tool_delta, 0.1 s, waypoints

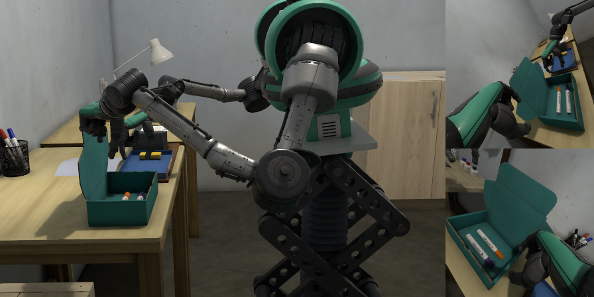R -246 409 1415, -3 97 -23, -92 -11 -37, 31, tips 15 15 124, 15 79 126, 6 44 74, -10 41 63, -21 38 58. L -262 303 1133, -19 94 28, 54 34 -77, 30, tips 15 -15 125, 16 -78 125, 6 -44 74, -10 -40 66, -22 -39 59. Base. Camera 520, 0 27 96, 100 2 0

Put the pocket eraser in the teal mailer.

R424470479503494466501t500501500i500500500m499500500r500499502l500500501 L500500500500499499501t500500500i500500500m500500500r500500500l500500500 B500500500
